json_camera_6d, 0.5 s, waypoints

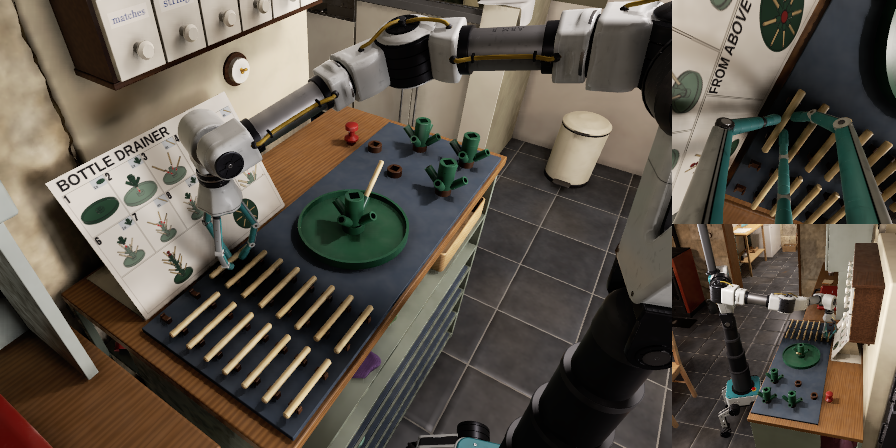R -217 71 964, 0 75 66, 83 37 -42, 19, tips 0 -12 199, 15 9 200, -16 8 200. Camera 723, 0 -75 -66
{"arm": {"position": [-0.217, 0.071, 0.964], "rotation": [0.565, -0.551, 0.615, 0.825, 0.373, -0.424], "gripper": 0.019, "thumb": [0.000, -0.012, 0.199], "index": [0.015, 0.009, 0.200], "middle": [-0.016, 0.008, 0.200]}}

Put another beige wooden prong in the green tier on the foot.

{"arm": {"position": [-0.203, 0.032, 0.949], "rotation": [0.430, -0.654, 0.623, 0.903, 0.298, -0.310], "gripper": 0.004, "thumb": [0.000, -0.004, 0.197], "index": [0.015, 0.003, 0.199], "middle": [-0.014, 0.002, 0.200]}}
